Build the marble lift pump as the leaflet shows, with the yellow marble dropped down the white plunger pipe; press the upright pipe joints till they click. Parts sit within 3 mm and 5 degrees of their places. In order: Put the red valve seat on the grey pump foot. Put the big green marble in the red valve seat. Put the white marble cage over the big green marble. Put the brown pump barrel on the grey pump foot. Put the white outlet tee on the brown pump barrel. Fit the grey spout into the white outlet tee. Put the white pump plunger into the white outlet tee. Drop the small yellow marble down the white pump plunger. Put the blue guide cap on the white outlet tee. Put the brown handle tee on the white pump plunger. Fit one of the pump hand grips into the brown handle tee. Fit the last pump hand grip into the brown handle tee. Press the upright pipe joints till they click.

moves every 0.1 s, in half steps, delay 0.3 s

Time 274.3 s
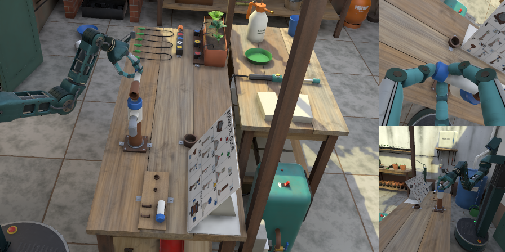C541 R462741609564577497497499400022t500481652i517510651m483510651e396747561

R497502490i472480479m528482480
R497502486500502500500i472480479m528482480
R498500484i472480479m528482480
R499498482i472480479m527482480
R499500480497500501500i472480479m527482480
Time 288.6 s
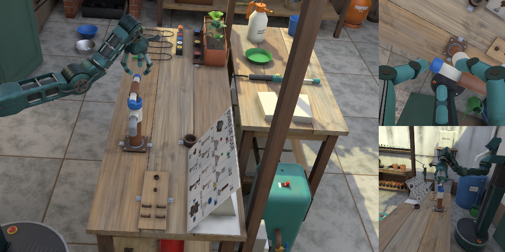C541 R465732600505600502494503400049t500467652i529516652m472516652e416712550

R500500500
hold
R500512500
R500528500
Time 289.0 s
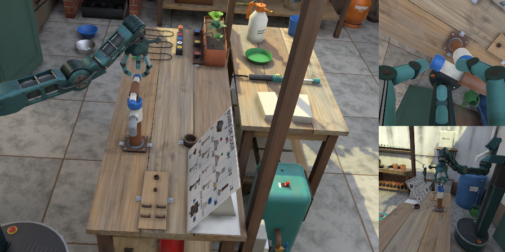C541 R464734600500600500497500400049t500467652i529516652m472516652e416710550

R500540500
R500544500
R499542497
R500538496
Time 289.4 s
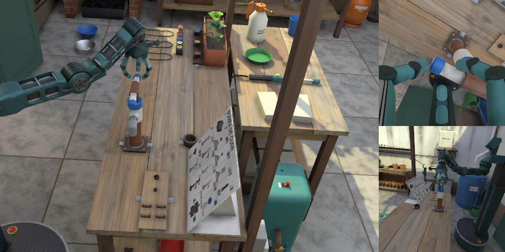C541 R464738600500600501497501400049t500467652i529516652m472516652e416713550

R499528493
R499520491
R499510491
R501504492
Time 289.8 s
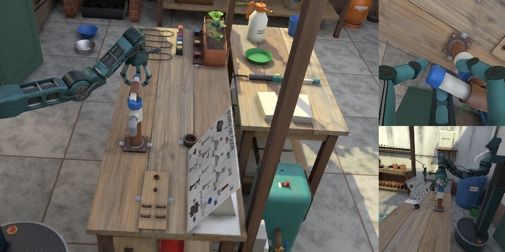C541 R463746599500600501497500400049t500467652i529516652m472516652e415721549

R500500494
R500498496
R499496497
R499496497
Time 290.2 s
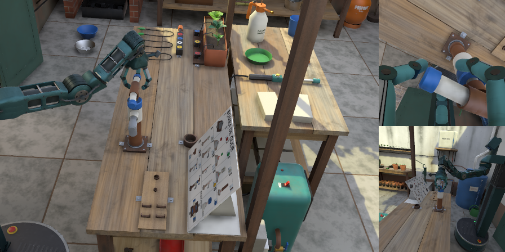C541 R464748597500600501497501400049t500467652i529516652m472516652e415724548

R499496497
hold
R501500498
hold
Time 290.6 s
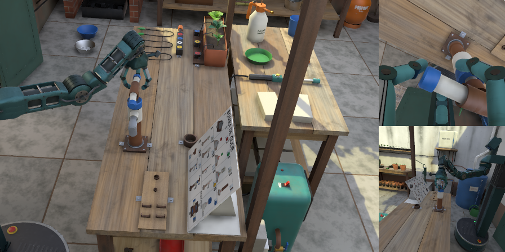C541 R463748597500600501497501400050t500467652i529516652m472516652e416725548

R501502498
R500504500
R499504502
R499502504
R500500506
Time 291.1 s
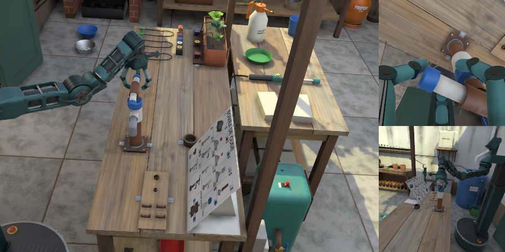C541 R463748596500600500497500400050t500467652i529516652m472516652e416725548

R501496509
R501490509
R500486506
R499486504
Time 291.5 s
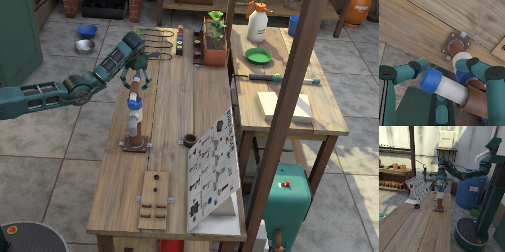C541 R463748597500600501497501400050t500467652i529516652m472516652e415725548

R499488502
R500492500
hold
hold
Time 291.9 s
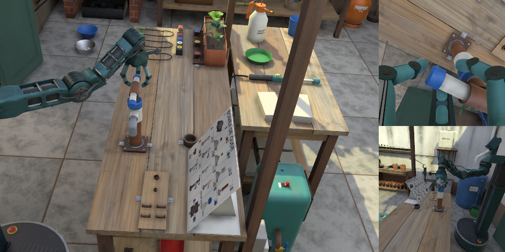C541 R463746599500600501497501400050t500467652i529516652m472516652e415722549

R502478501501498498500
R504456501500494494500t500497500i503502500m497502500
R509444506504486484500
R514448508509478471500
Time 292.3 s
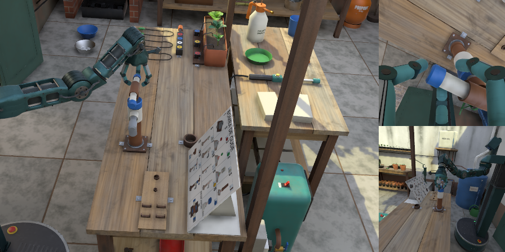C541 R463745599500600500497500400050t500467652i529516652m472516652e415721549

R521452513511464455500
R525460514508454443500
R523462513501448434500
R523466513494446429500
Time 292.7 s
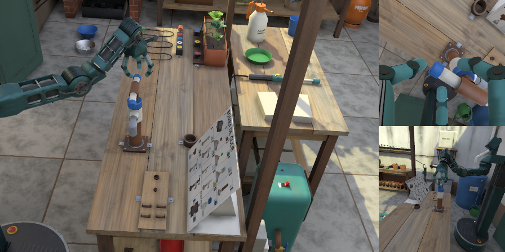C541 R466734600515599506509505401056t500464652i531518652m469518653e416716550

R523470512481446428500
R529476509472448431500
R538486507461446437500
R545500505451446444500
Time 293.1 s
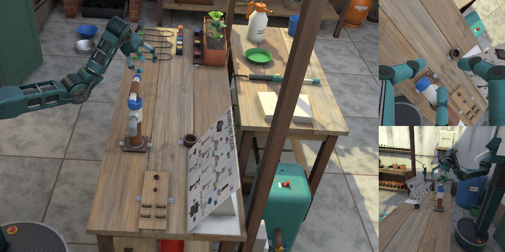C541 R472726604555581519545490411056t500464652i532518652m469518653e413725551

R551512503444444452500
R550520505439442458500
R543520504438440460500
R533518504439440458500
